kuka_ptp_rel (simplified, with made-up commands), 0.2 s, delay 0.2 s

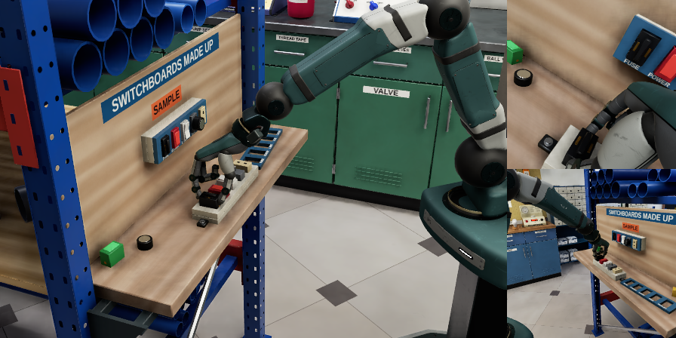R joints 17 16 108 15 27, 622 -141 909, 19 23 -95, 78 -62 1, 21, tips 16 22 124, 16 71 125, 6 45 63. Torso joints 470. Base. Camera 910 936 1551, -30 -83 -47, -94 34 -1

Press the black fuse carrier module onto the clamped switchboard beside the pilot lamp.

PTP_REL {A1 0.11, A2 0.61, A3 0.43, A4 -0.99, A5 -0.10}
GRIP(5.7)
SET_thumb({thumb_x 0.0, thumb_y 4.0, thumb_z -2.0})
SET_index({index_x 0.0, index_y -3.0, index_z -3.0})
